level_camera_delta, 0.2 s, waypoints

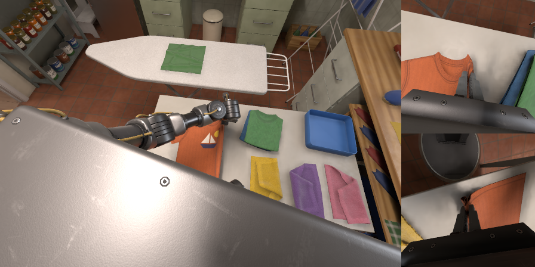R 61 778 94, -18 97 13, -97 -20 14, 6. L 114 778 466, -3 93 38, 99 9 -14, 7. Base. Camera 1619, 0 90 44, 100 0 0

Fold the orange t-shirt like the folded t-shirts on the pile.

R512512498500500503501 L513511498501500501501 B500500500
